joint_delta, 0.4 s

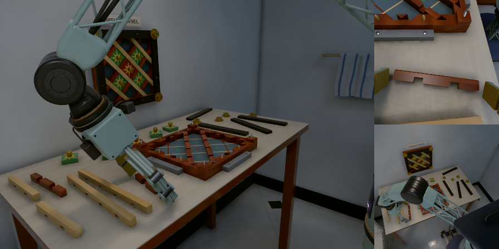R joints -49 51 89 -16 67 -20, 565 491 15, -9 -49 -87, -98 18 0, 176. Torso joints 23. Base. Camera 92 876 359, 64 -71 -29, -75 -66 -3

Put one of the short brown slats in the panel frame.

R500498503500495501454 B500500500
